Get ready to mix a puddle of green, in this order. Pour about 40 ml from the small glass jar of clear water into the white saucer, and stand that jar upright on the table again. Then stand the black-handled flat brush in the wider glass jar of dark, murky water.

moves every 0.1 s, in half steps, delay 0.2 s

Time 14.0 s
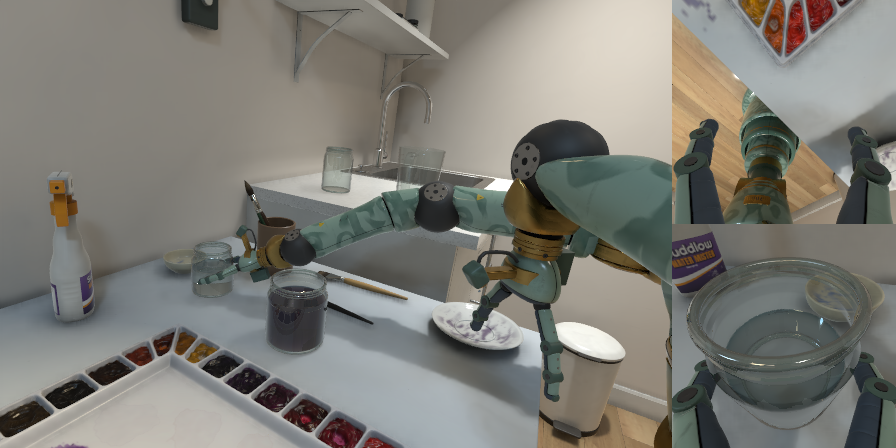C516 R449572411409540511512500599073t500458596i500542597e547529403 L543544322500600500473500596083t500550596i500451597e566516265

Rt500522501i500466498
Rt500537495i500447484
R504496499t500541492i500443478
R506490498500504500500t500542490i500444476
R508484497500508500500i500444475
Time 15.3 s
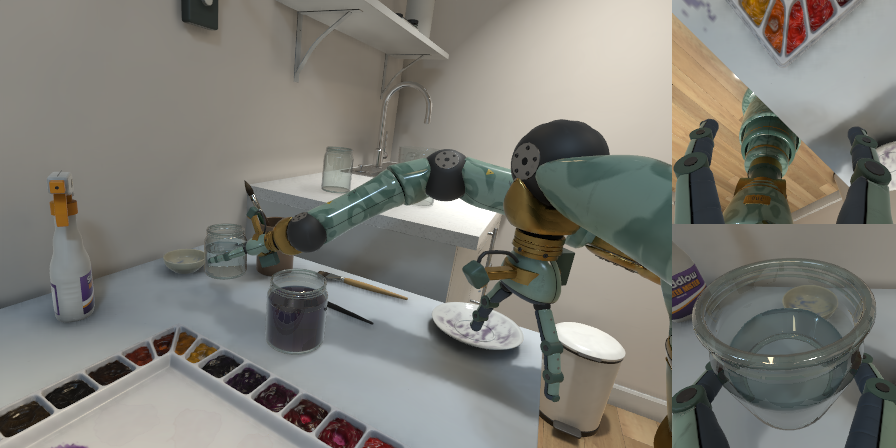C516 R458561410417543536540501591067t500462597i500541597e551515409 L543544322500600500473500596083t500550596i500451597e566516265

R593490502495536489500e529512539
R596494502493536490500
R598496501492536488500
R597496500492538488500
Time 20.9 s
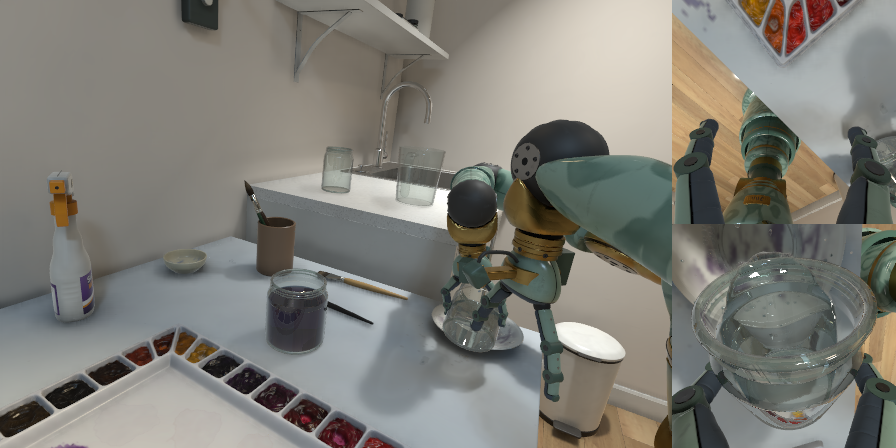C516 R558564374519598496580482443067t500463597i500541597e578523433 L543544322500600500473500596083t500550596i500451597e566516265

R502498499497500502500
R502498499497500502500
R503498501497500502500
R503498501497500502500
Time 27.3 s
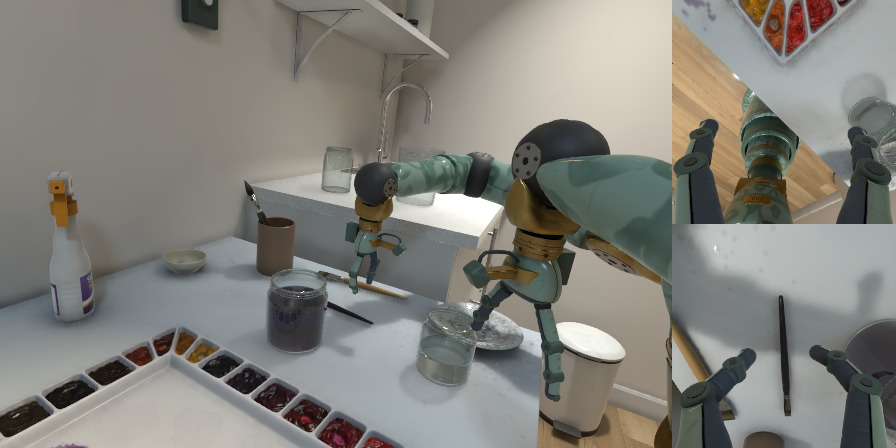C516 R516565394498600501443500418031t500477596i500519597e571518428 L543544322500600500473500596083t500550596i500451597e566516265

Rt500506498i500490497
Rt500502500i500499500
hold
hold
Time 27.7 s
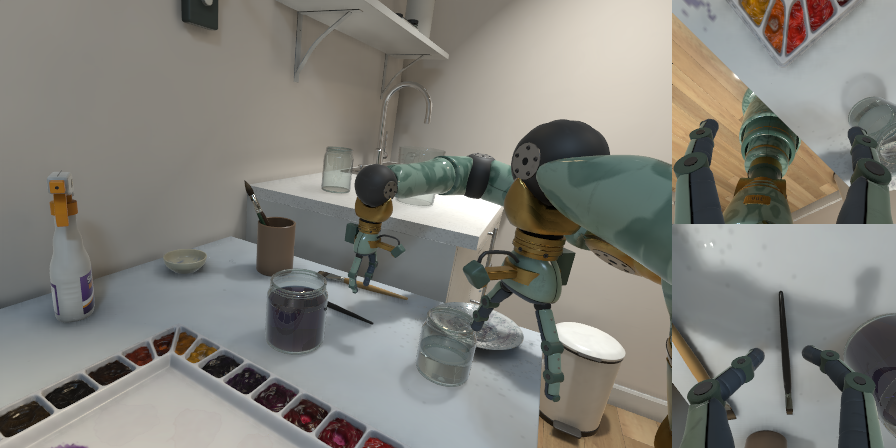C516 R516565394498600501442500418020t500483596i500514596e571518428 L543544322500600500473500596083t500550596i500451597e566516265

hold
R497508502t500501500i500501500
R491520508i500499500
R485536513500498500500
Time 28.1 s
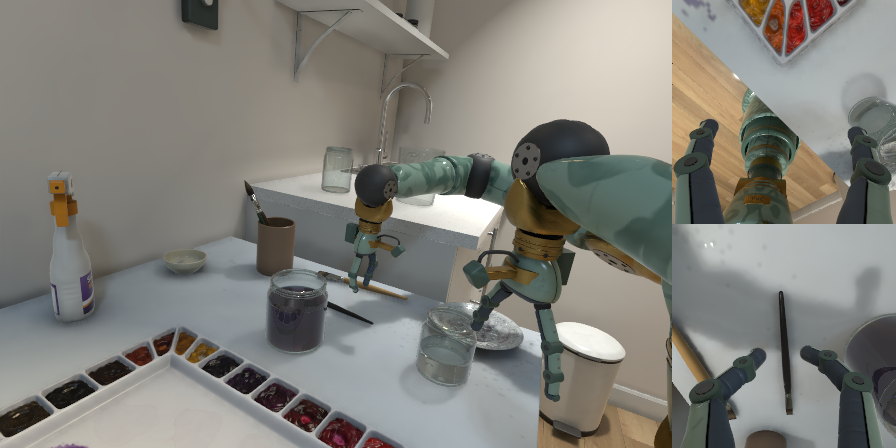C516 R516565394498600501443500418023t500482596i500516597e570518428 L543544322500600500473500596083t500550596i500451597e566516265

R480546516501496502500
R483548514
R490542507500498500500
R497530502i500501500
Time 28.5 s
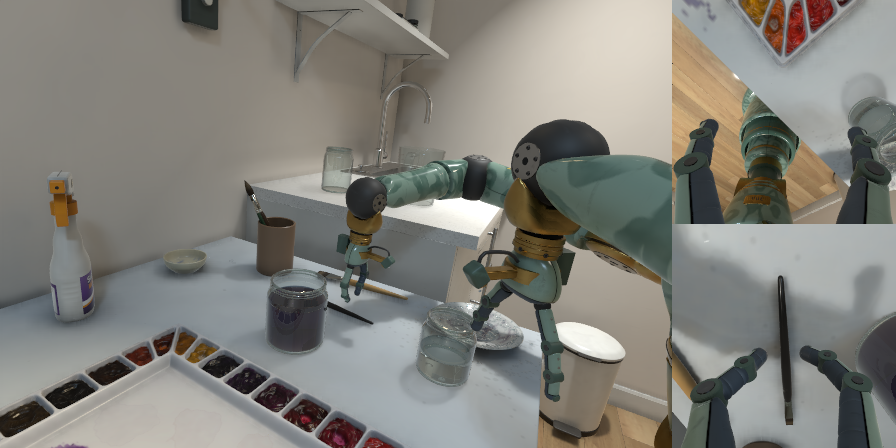C516 R512573398498600501444500417021t500483596i500515597e568520427 L543544322500600500473500596083t500550596i500451597e566516265

R502518499t500505500i500495500
hold
R503500501t500505500
R503500501t500505500i500495500
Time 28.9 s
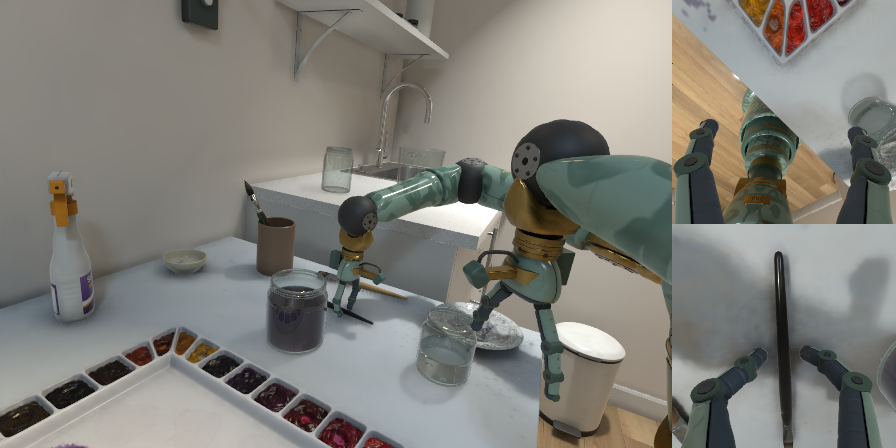C516 R511579398498600501444500417018t500485596i500514597e567520426 L543544322500600500473500596083t500550596i500451597e566516265

Rt500505500i500495500
Rt500505500i500495500
Rt500505500i500495500
Rt500503499i500495498
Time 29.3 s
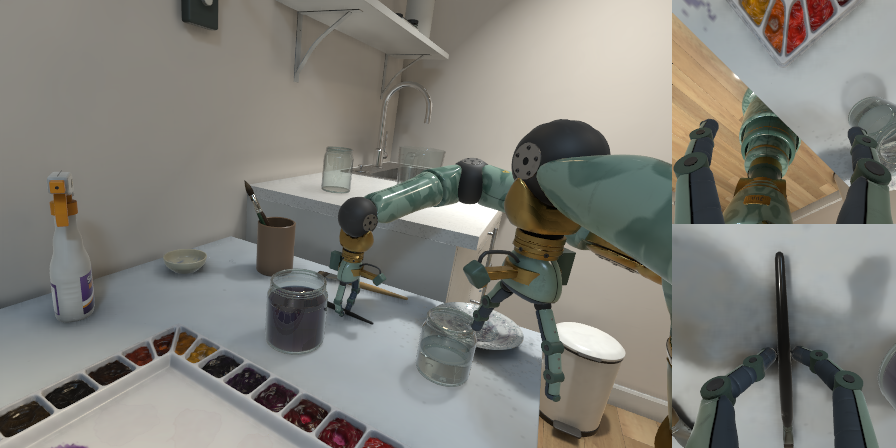C516 R511579398498600501444500417008t500491596i500509597e567520426 L544544322500600500473500596083t500550596i500451597e566516265

Rt500511494i500484491
Rt500517489i500475483
Rt500519488i500473481
R503490498
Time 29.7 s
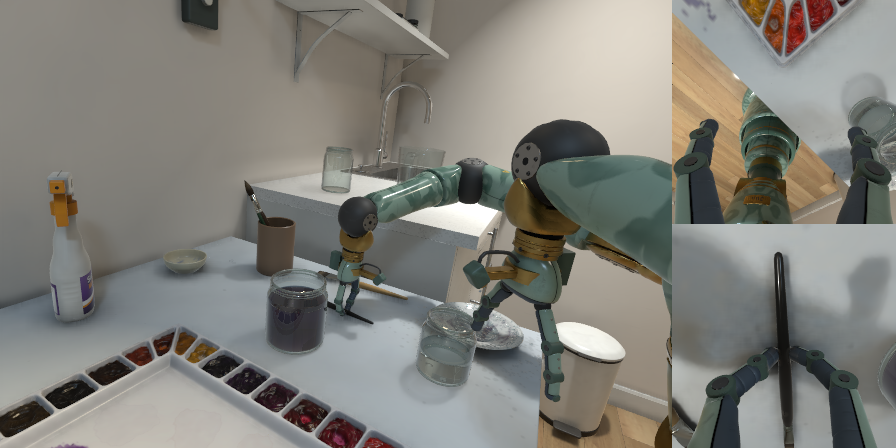C516 R511579398498600501444500417004t500492596i500507596e567521426 L543544322500600500473500596083t500550596i500451597e566516265

R502476496497502499500
R500456490492506498500
R498436482484510494500
R494416470472516490500
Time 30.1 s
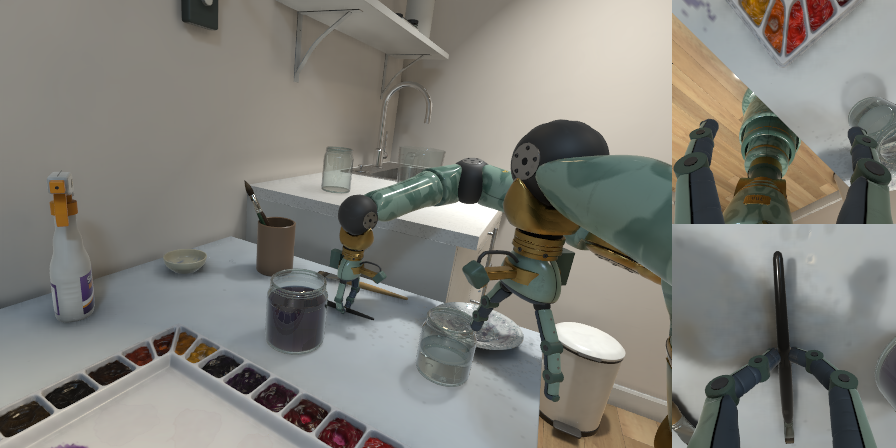C516 R511576398499600500443499418003t500493595i500507596e567520426 L543544322500600500473500596083t500550596i500451597e566516265

R489402459461522485500
R488394450452528482500
R486392444448532480500
R485392442446534481500
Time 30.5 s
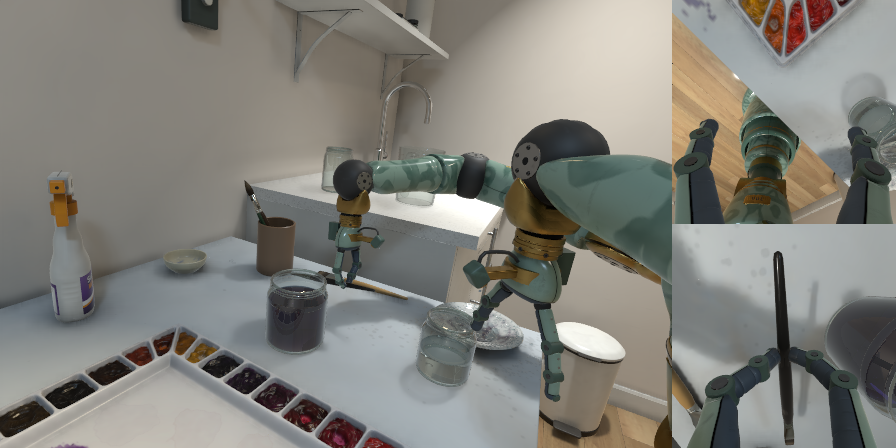C516 R509558391505597477432486428003t500493595i500507596e565516424 L543544322500600500473500596083t500550596i500451597e566516265

R485396442445534479500
R484402438443532481500
R484414434445532479500e486488483
R485432435452530482500
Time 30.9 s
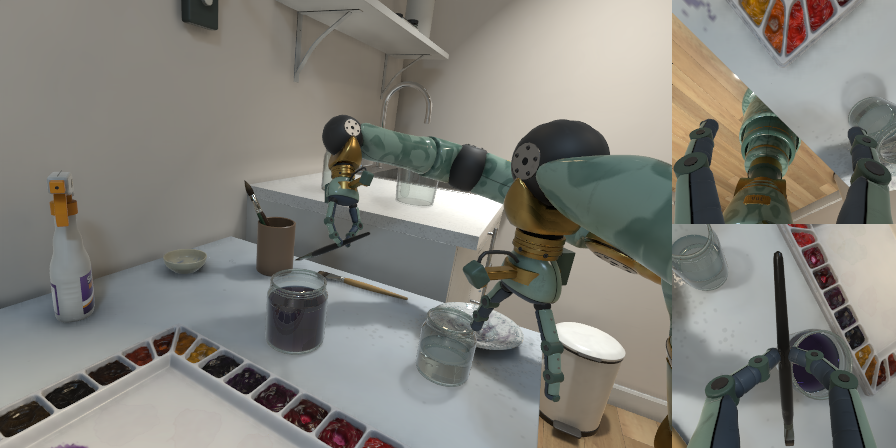C516 R505536378508579439414474455003t500493595i500507596e562513421 L543544322500600500473500596083t500550596i500451597e566516265

R487450441458526485500
R492470452469518490500
R495486467481512494500
R500494483491506497500
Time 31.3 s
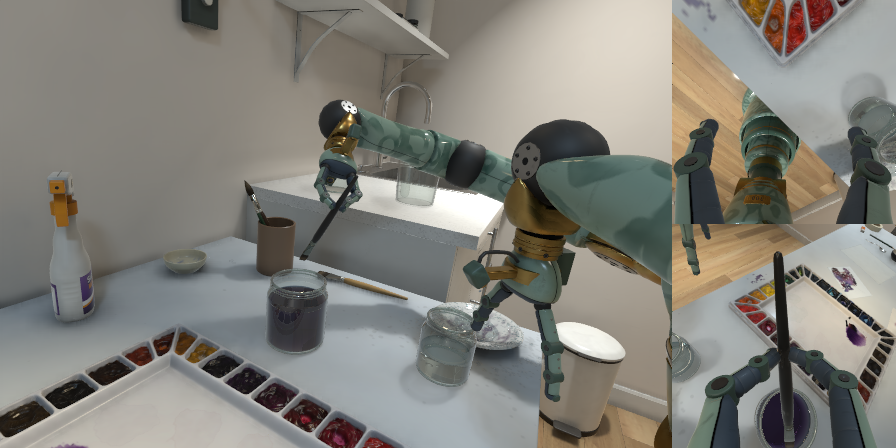C516 R501523365501553415405475483003t500493595i500507596e561513419 L543544322500600500473500596083t500550596i500451597e566516265

hold
hold
hold
hold
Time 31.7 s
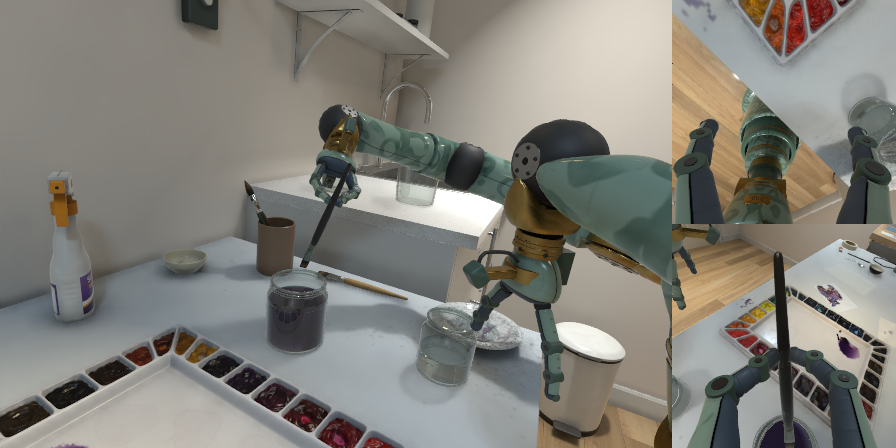C516 R501521362499547412404476488003t500493595i500507596e561513419 L543544322500600500473500596083t500550596i500451597e566516265

R503498498
hold
hold
hold
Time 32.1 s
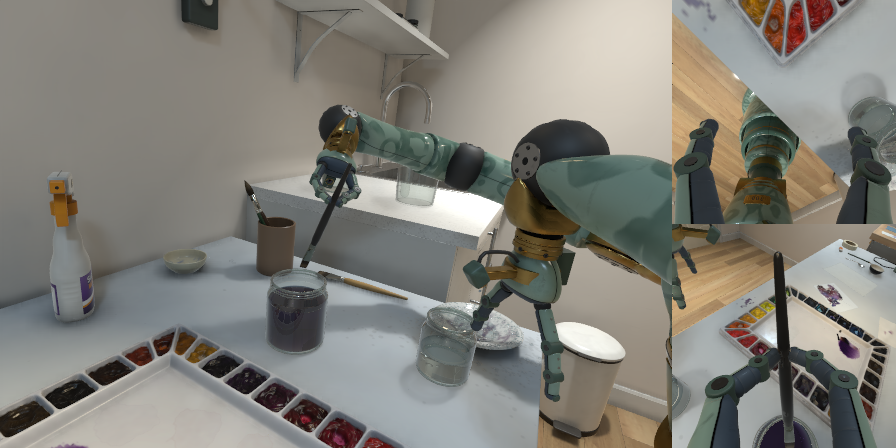C516 R501521362499548412404476488003t500493595i500507596e560513419 L543544322500600500473500596083t500550596i500451597e566516265

hold
R501512502e491516497
R499528506497500499500e493528500
R495552513496500498500e494534502
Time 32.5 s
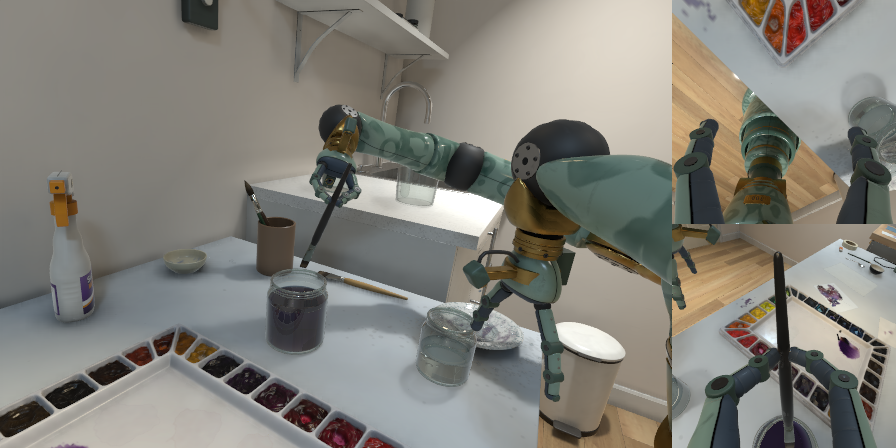C516 R501522362499548412404476488003t500493595i500507596e560514419 L543544322500600500473500596083t500550596i500451597e566516265

R491570516493498497500e494538499
R490578517493498497500e492544496 Le499506503
R491578518496500498500e491546494
R494566516e490538492
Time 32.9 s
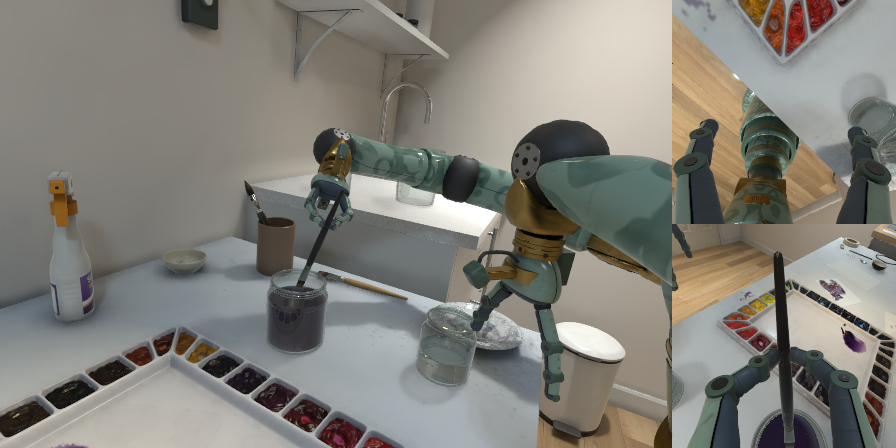C516 R499534365501544410403477488003t500493595i500507596e560523420 L543544322500600500473500596083t500550596i500451597e566517265

R497554509e489530491
R498536504e492522491
R499520503t500514493i500479487
Rt500505498i500492497
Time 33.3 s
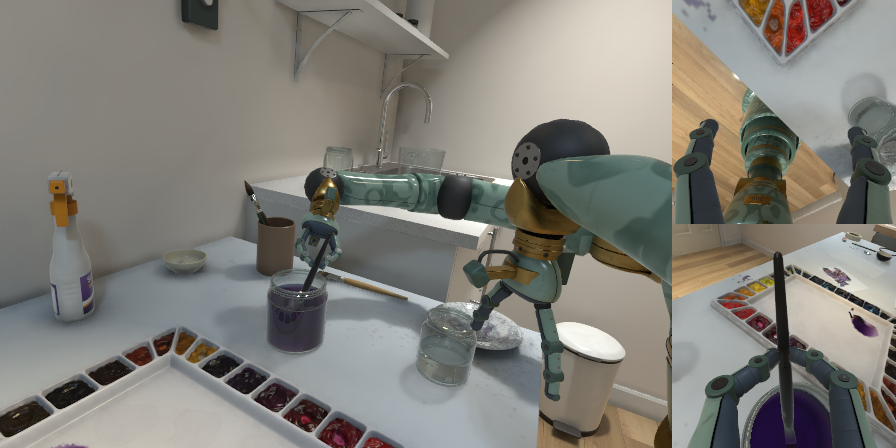C516 R497548368501543410403478488003t500493595i500507596e559529419 L543544322500600500473500596083t500550596i500451597e566516265

Rt500499500i500501500
R503498498t500497500i500503500
Rt500496500i500504500
hold
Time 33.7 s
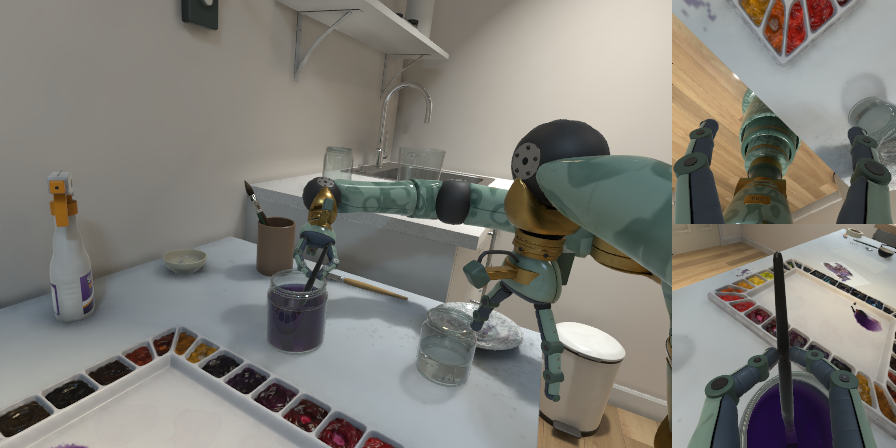C516 R497549368501543410403478488006t500491596i500508597e559530419 L543544322500600500473500596083t500550596i500451597e566516265

Ri500503500
Rt500498500i500503500
Rt500498500
hold
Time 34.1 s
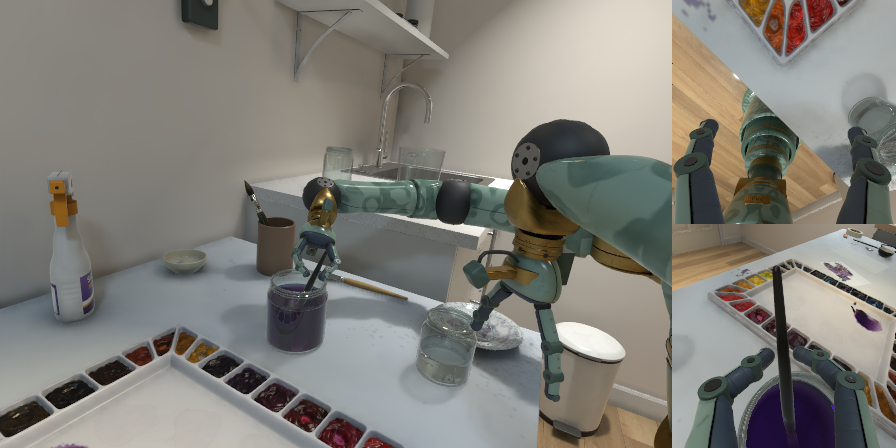C516 R497549368501543410403478488013t500488596i500512596e559530419 L543544322500600500473500596083t500550596i500451597e566516265

R503496501t500494500i500506500
R503492508t500489500i500511500
R504484519t500494500i500506500
R504470534t500490500i500510500
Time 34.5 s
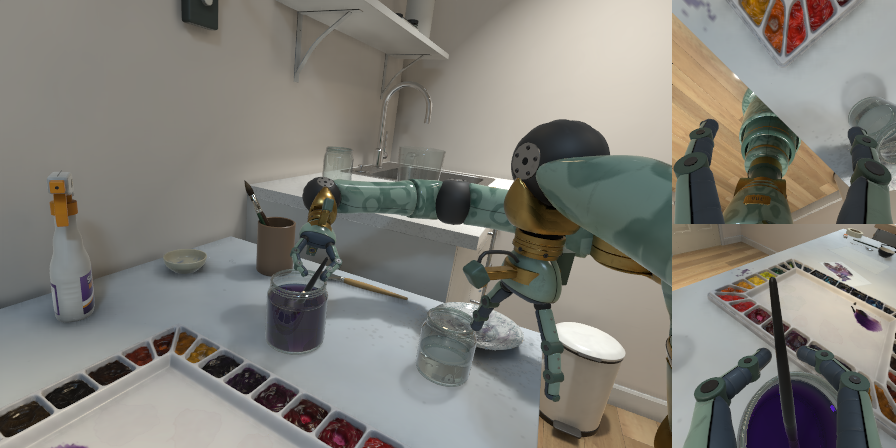C516 R497549368501543410403478488020t500484596i500515596e559529419 L543544322500600500473500596083t500550596i500451597e566516265

R503456547t500495500i500506500
R502440557t500491500i500509500
R503430558t500495500i500505500
R503438547t500495500i500506500
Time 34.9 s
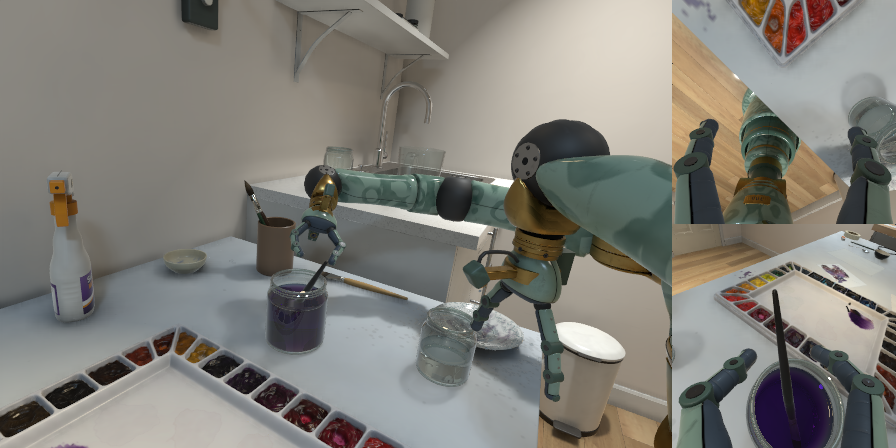C516 R497542377501543410403478488040t500474596i500525597e560527420 L543544322500600500473500596083t500550596i500451597e566516265

R504454531
R505474514
Ri500501500
hold
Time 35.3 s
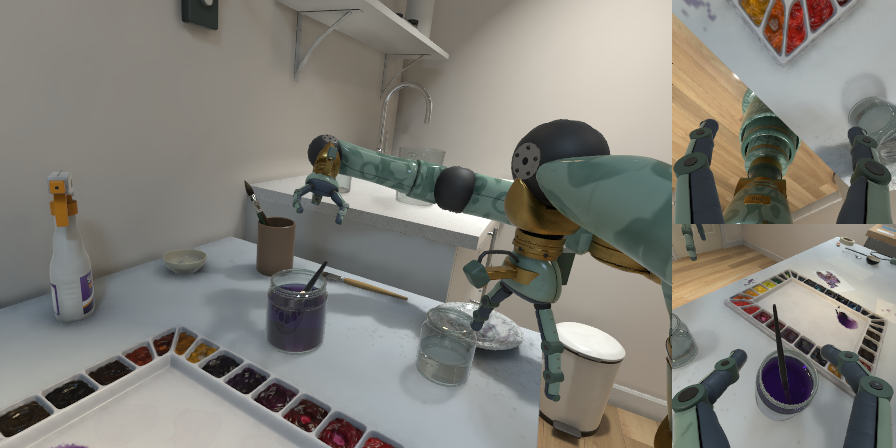C516 R497531386501543410403478488052t500469596i500531597e559523419 L543544322500600500473500596083t500550596i500451597e566516265

R503498498
hold
hold
hold
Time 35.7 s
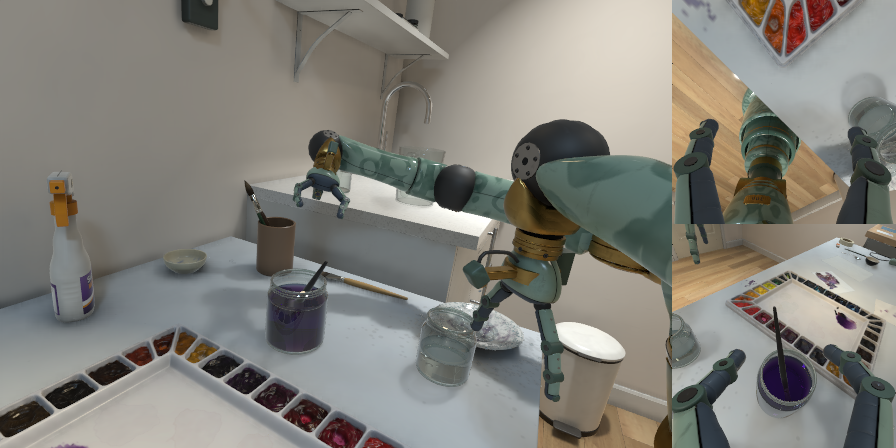C516 R496531386501543410403478488052t500468596i500531597e559523419 L543544322500600500473500596083t500550596i500451597e566516265

hold
hold
hold
hold
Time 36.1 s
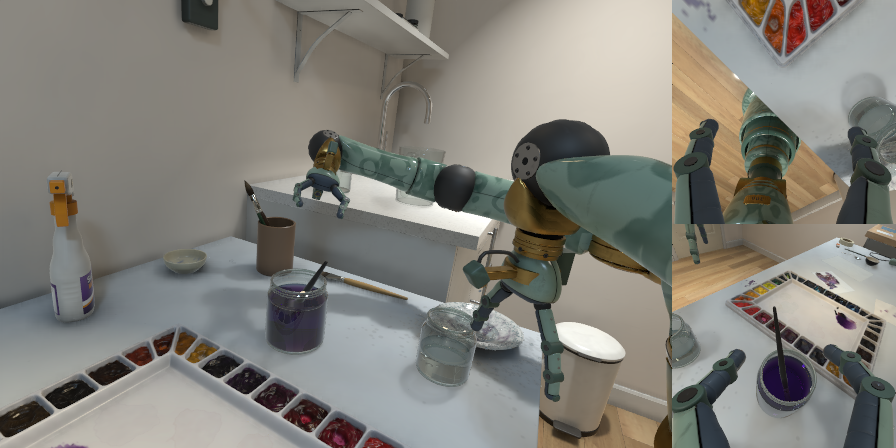C516 R496531386501543410403478488052t500468596i500531597e559523419 L543544322500600500473500596083t500550596i500451597e566516265

hold
hold
hold
hold
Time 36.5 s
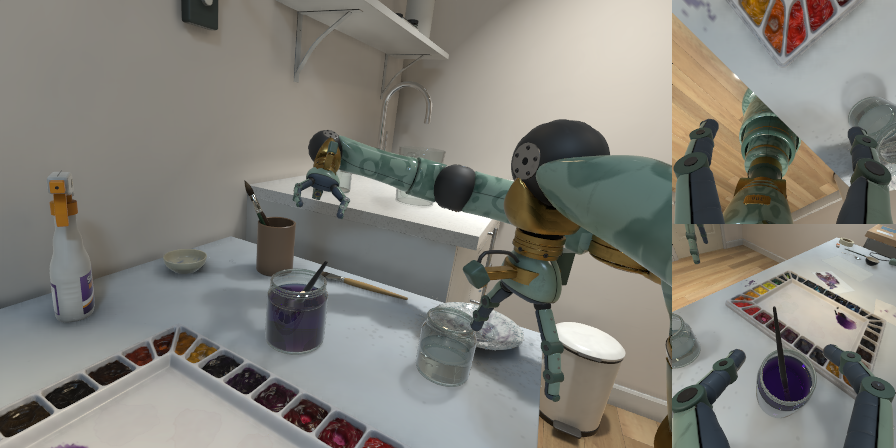C516 R496531386501543410403478488052t500468596i500531597e559523419 L543544322500600500473500596083t500550596i500451597e566516265

hold
hold
hold
hold
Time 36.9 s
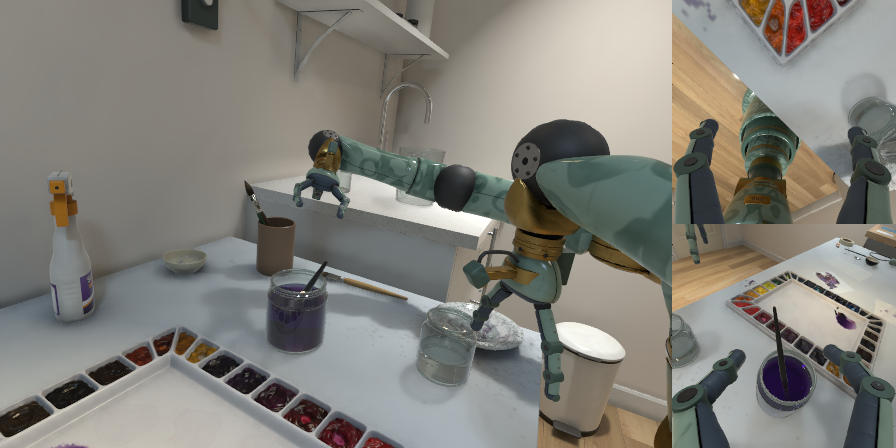C516 R496531386501543410403478488052t500468596i500531597e559523419 L543544322500600500473500596083t500550596i500451597e566516265

hold
hold
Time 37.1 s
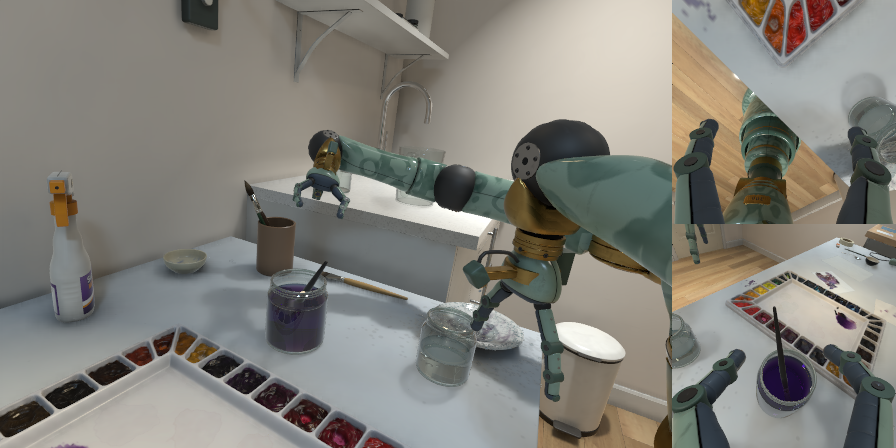C516 R496531386501543410403478488052t500468596i500531597e559523419 L543544322500600500473500596083t500550596i500451597e566516265

hold
hold
hold
hold
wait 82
done
